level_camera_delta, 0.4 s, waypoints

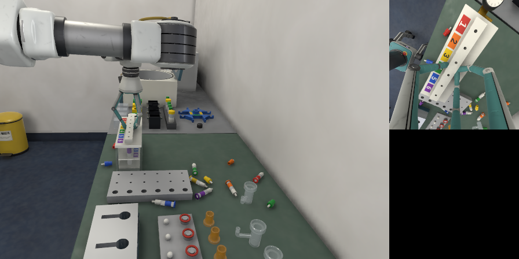R -216 411 913, -1 100 0, 98 1 18, 17, tips 0 -21 198, 4 11 195, -4 11 194. Base. Camera 541, 3 40 91, 100 -8 0

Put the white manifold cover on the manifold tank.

R500500500500500500505t500497500i503502501m498501500 B500500500
